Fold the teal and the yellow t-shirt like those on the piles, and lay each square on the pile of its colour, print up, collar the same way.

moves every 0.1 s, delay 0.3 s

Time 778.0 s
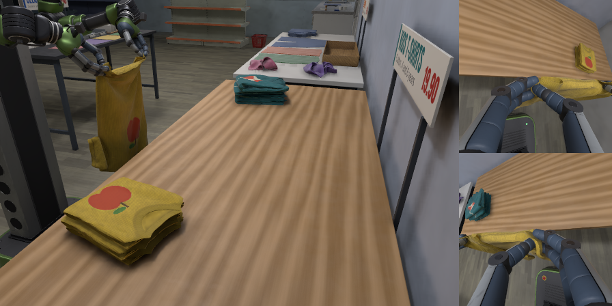C526 R404558508568571518486536408000t500497644i512504647m488506648e287539519 L420558562547572448461464415000t500503644i512496647m488492643e317539618

R499501500 L499501500
R498506500 L498506500
R497514501500500501500 L498514501
R496524501501500501500 L496524501500500501500
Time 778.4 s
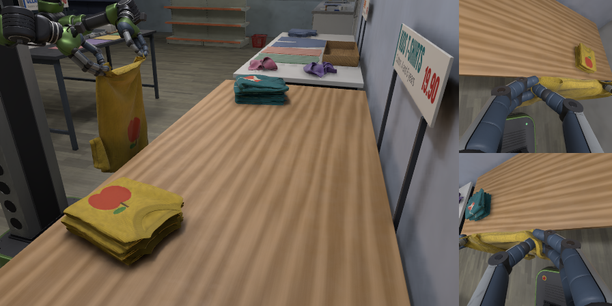C526 R404558508568571518486536408000t500497644i512504647m488506648e287539519 L420558562547572448461464415000t500503644i512496647m488492643e317539618

R495533502501499502500 L495533502
R494539502 L494539501499501502500
R494541502501499502500 L494541502499501502500
R494541502 L494541502500501502500
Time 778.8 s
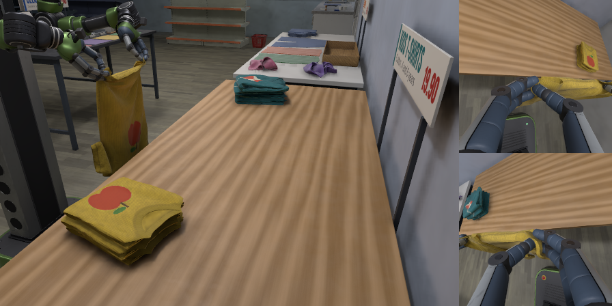C526 R404564508567572518485537408000t500497644i512504647m488506648e286538519 L420564562546572448462463415000t500503644i512496647m488492643e316538618

R495541502502499502500 L494541502500501502500
R494541502 L494541501500501502500
R494541502502499502500 L495541501500501502500
R494542502 L495541502500500502500
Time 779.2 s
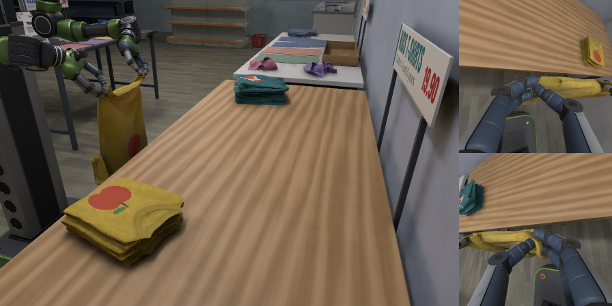C526 R402578509566573520486538409000t500497644i512504647m488506648e285538520 L418578563544573447461462416000t500503644i512496647m488492643e315538618

R495540502501500502500 L494540502500500502500
R495535501501500501500 L495535502500500502500
R496527501501500501500 L496527501500501502500
R497516500 L497516501
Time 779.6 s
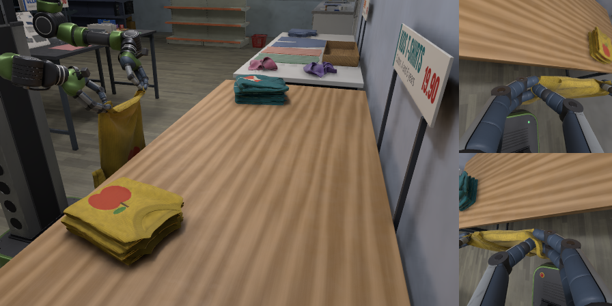C526 R400592510564573522486539409000t500497644i512504647m488506648e287539519 L416592563542573446462461416000t500503644i512496647m488492643e316539618

hold
R499502500
L499500500
hold
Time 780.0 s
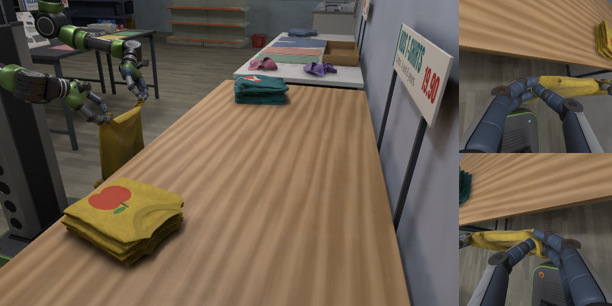C526 R400599510564574522486540410000t500497644i512504647m488506648e288539519 L415599563540574446462460417000t500503643i512496647m488492643e318539617

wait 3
B502502500
B508510500
L500500501 B519521500
B529533500
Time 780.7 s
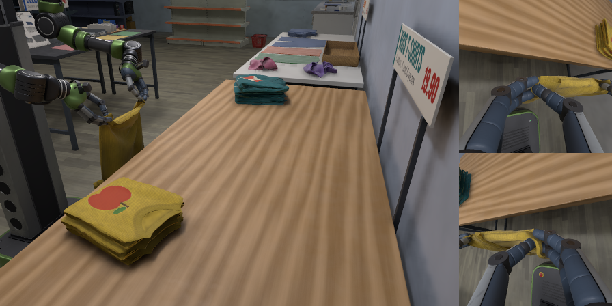C526 R400599510564574522486540410000t500497644i512504647m488506648e288539519 L415599563540574446462460417000t500503643i512496647m488492643e318539618

B535540501
B537543501
B535540501
B529532500
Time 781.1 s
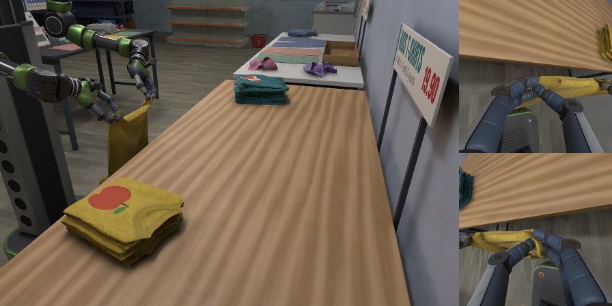C526 R412599518564574523486540410000t500497644i512504647m488506648e301539527 L428599572541574446462460417000t500503643i512496647m488492643e331539626

B518521500
B508508500
B506500500
B513498500
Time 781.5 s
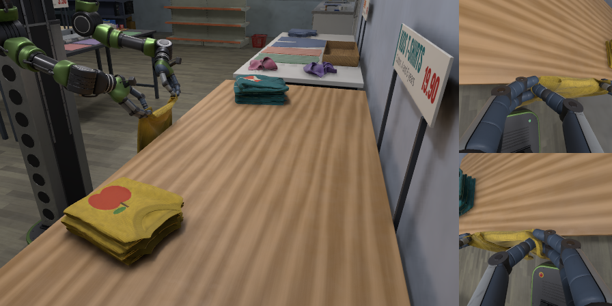C526 R430599529563574522485539409000t500497644i512504647m488506648e317539537 L446600583540574446462460417000t500503643i512496647m488492643e347539636

B525500500
B536501500
B546501500
B553500500
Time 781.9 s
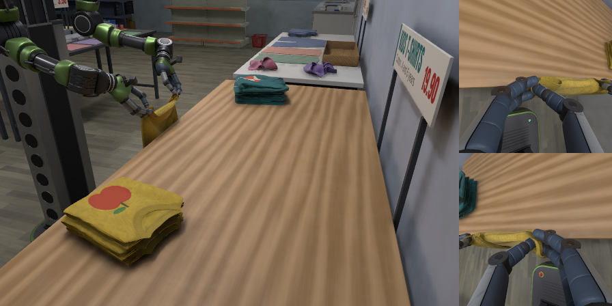C526 R432598527564573523486540410000t500497644i512504647m488506648e322539536 L447598580541574446461461417000t500503643i512496647m488492643e352539634

B558500500
B560500499
B562500499
B562500500
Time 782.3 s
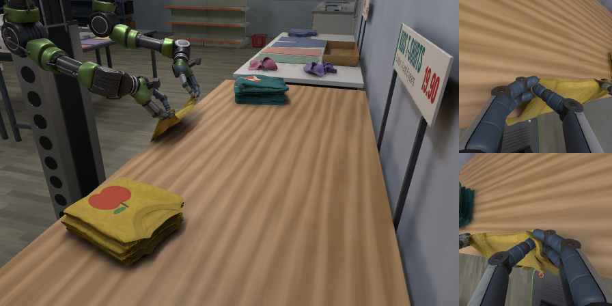C526 R454599522563574522486540409000t500497644i512504647m488506648e343539530 L470599575540574446462460417000t500503643i512496647m488492643e372539628

B561500500
B557500500
B552500499
B546500500
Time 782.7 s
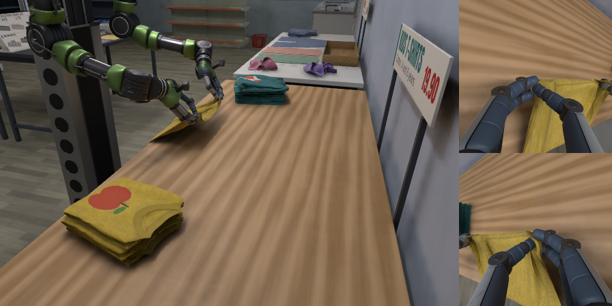C526 R478599514564574522486540410000t500497644i512504647m488506648e367539522 L494599567540574446462460417000t500503643i512496647m488492643e397539621

B538500500
B528500500
B517500500
hold
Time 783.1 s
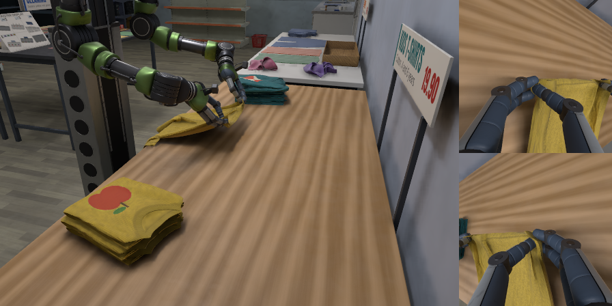C526 R498599508563574522485540410000t500497644i512504647m488506648e386539517 L514599561540574446462460417000t500503643i512496647m488492643e415539616

hold
hold
hold
hold
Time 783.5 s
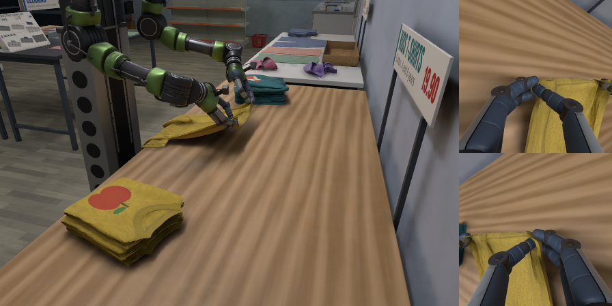C526 R502599507564574522485540409000t500497644i512504647m488506648e390539516 L517599560540574446462460417000t500503643i512496647m488492643e419539614

hold
hold
hold
hold
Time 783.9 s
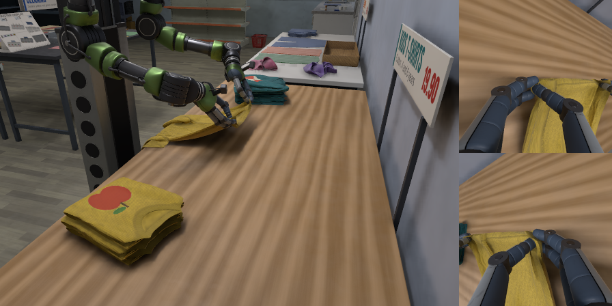C526 R501599507564574522486540409000t500497644i512504647m488506648e390539516 L517599560540574446462460417000t500503643i512496647m488492643e420539614

hold
hold
hold
hold
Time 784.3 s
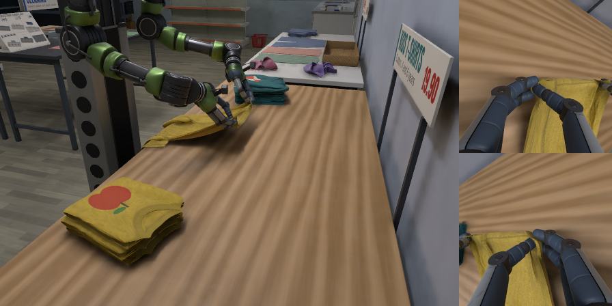C526 R501599507564574522486540409000t500497644i512504647m488506648e390539516 L517599560540574446462460417000t500503643i512496647m488492643e420539614

hold
hold
hold
hold
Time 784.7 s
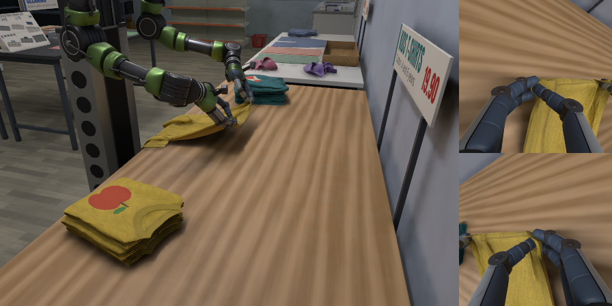C526 R502599507564574522485540409000t500497644i512504647m488506648e390539516 L517599560540574446462460417000t500503643i512496647m488492643e420539614

hold
hold
R504501499500500501500 L504501499500500501500
R509503497500500502500 L509503497
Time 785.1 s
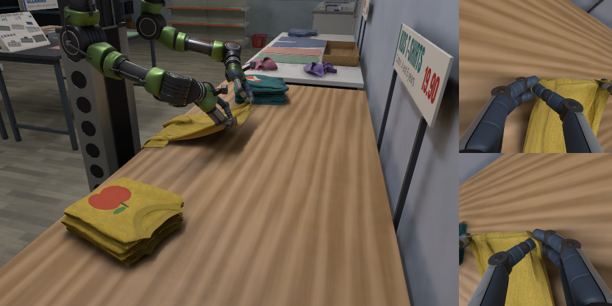C526 R501599507564574522486540409000t500497644i512504647m488506648e390539516 L517599560540574446462460417000t500503643i512496647m488492643e420539614

R516505494501499503500 L516505494501501503500
R521508492501499504500 L521508492502501504500
R525509491501499504500 L525509491502501504500
R526510491501499505500 L527510491502501504500
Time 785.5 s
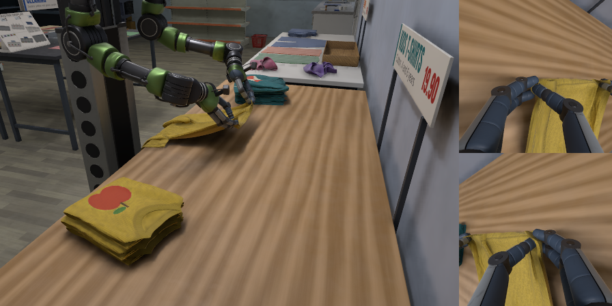C526 R504600506562575523485540410000t500497644i512504647m488506648e393540514 L520600560539575446462460417000t500503643i512496647m488492643e423540614

R525511491501499506500 L526510491502501505500
R525511491501498506500 L526510492502501505500
R524511491502498506500 L525511492502501506500
R525511491502498507500 L525512492502501507500
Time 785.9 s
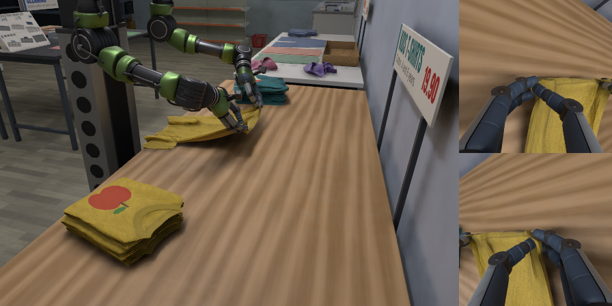C526 R512603503558578524484540410000t500497644i512504647m488506648e403541509 L528603557535578447463460416000t500503643i512496647m488492643e434541613

R524512491502498508500 L525513492503502508500
R525514491502498509500 L525513492503502509500
R524515491503498509500 L525514493503503509500
R524516492504498510500 L524515493503502510500
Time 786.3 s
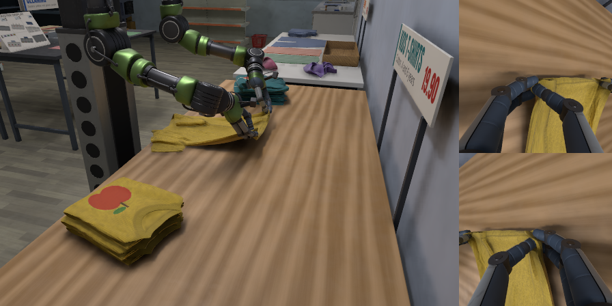C526 R520608500551581527483541410000t500497644i512504647m488506648e415541503 L536608554528581449465459416000t500503643i512496647m488492643e447541611

R523516492504498511500 L524516494503503511500
R522516493504497511500 L523516494503503511500
R519514494503498510500 L520514495503502510500
R515510495502498507500 L514511496502502508500
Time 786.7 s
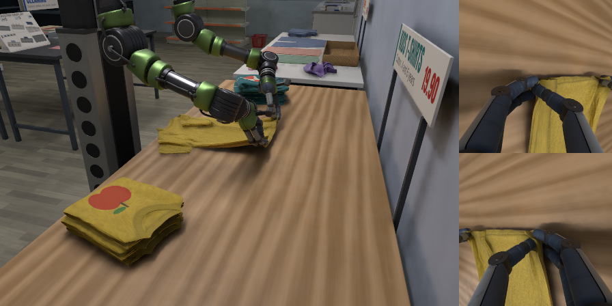C526 R528613498541585532481543412000t500497644i512504647m488506648e429538497 L545613552517585451467458416000t500503643i512496647m488492643e463538608

R508505497501499505500 L508506498
hold
hold
hold
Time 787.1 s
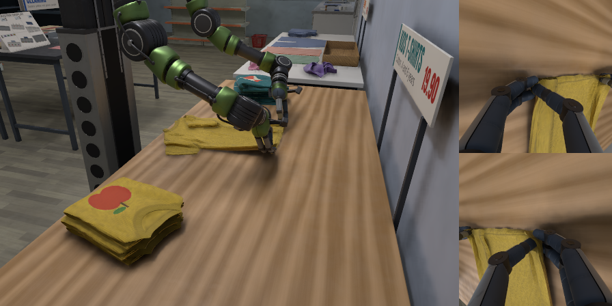C526 R534617496532588535479543412000t500497644i512504647m488505648e443534491 L550618550507588452469456415000t500503643i512496647m488492643e477533605

hold
hold
R500500500
hold
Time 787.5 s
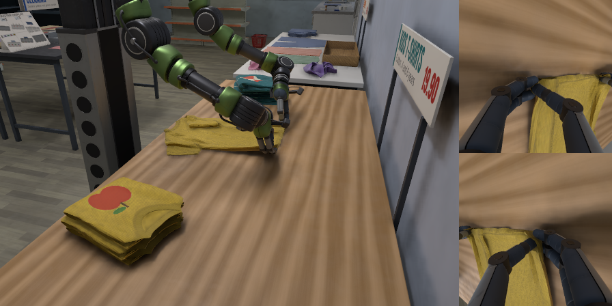C526 R534617496532588535478543412000t500497644i512504647m488505648e443533491 L550618550507588452469456415000t500503643i512496647m488492643e478533605

L499499499
hold
hold
hold
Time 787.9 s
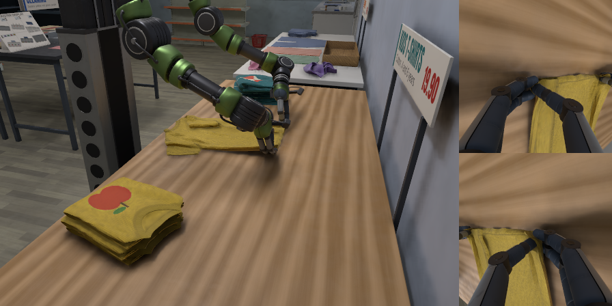C526 R534618496532588535478543412000t500497644i512504647m488505648e444533491 L551618550507588452469456415000t500503643i512496647m488492643e478533605

L500499500501500500500
R500499500 L501500500502500500500
R501500500501500501500 L502501499503500500500
R502500499 L503502499503500500500
R503500499501499502500 L504503499504500500500
